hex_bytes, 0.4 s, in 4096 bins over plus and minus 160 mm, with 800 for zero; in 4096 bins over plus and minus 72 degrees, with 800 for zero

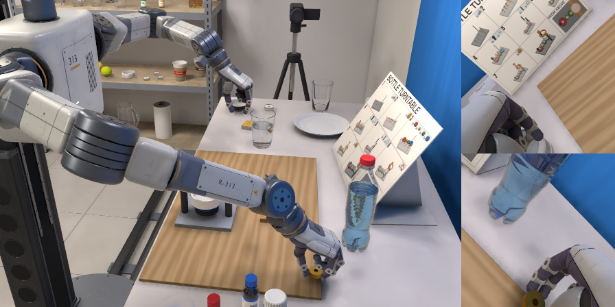R 176 658 732, 0 100 0, 100 0 7, 21, tips 15 28 124, 24 64 125, 6 65 125, -10 40 63, -21 39 57. L 24 537 1322, 0 100 0, -96 0 28, 14, tips 15 -26 124, 15 -68 126, 6 -43 74, -9 -40 66, -21 -39 59. Camera 689, 0 46 89, 100 0 0

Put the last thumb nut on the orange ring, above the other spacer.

9FB5D751C80480667CEE27F880F8017FF7EE7FB7FB7F37FE8027FF7DE7F98057DD800800800800800800D97800800800800800800800800800800800800800800800
